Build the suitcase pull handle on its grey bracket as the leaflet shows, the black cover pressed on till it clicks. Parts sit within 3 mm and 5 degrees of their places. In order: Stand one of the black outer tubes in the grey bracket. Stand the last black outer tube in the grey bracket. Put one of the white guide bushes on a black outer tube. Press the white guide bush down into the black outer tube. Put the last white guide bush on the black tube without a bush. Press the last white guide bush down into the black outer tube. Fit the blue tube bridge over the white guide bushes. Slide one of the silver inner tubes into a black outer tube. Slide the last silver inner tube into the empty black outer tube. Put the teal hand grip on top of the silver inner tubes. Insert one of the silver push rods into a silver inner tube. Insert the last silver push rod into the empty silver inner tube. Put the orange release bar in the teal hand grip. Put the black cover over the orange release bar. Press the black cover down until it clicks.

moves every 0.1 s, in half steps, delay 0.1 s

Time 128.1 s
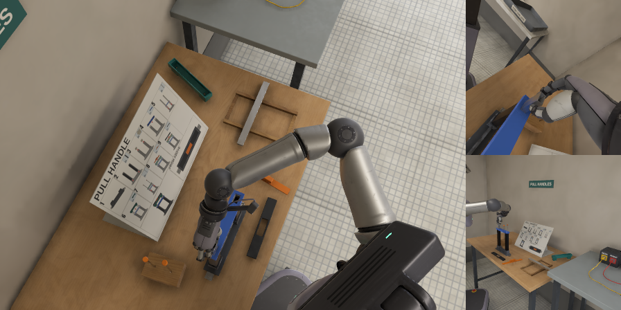C568 R485772300503600491458493409023t517524603i518555605m505565606r492534555e560719350

hold
hold
hold
Rt501492500i500507500m498501499
Rt502485500i500514500m498501500
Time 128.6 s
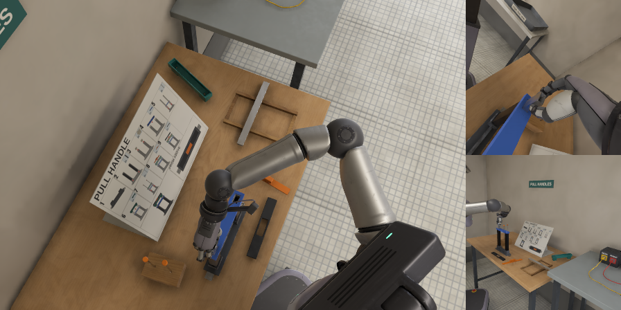C568 R485773300502600491458492409023t517524603i518555605m505565606r492534555e560719351

Rt504484500i499513499
Rt500491500i500510499
Rt498499501i500501500
Rt497503501i500497501
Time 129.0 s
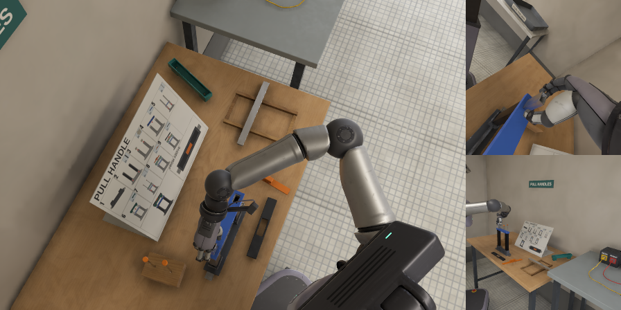C568 R485773300503600491458493409045t519510603i517569605m503566606r492534555e560720351

hold
hold
hold
hold
R500476500t496503500i502499500m502498500
